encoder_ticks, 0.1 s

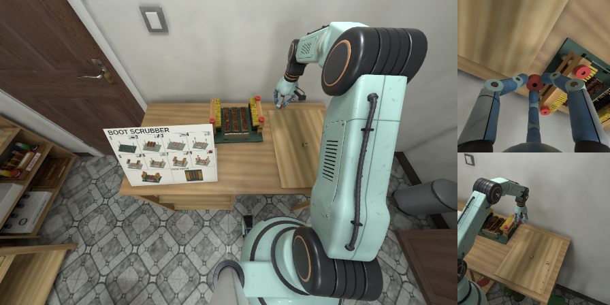R joints 4 42 74 1 58 -95, 602 -45 181, 1 0 -100, -1 100 0, 25, tips 0 -19 147, 19 11 146, -18 10 147. Torso joints 307. Base. Head 0 62. Camera 34 210 741, 47 0 -88, 0 -100 0
2097,2527,2892,2055,2709,967,25,0,-19,147,19,11,146,-18,10,147,307,0,0,2048,2049,2754

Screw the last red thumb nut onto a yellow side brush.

2099,2530,2887,2057,2710,964,10,0,-14,145,12,8,143,-11,6,144,308,-18,25,2048,2049,2753
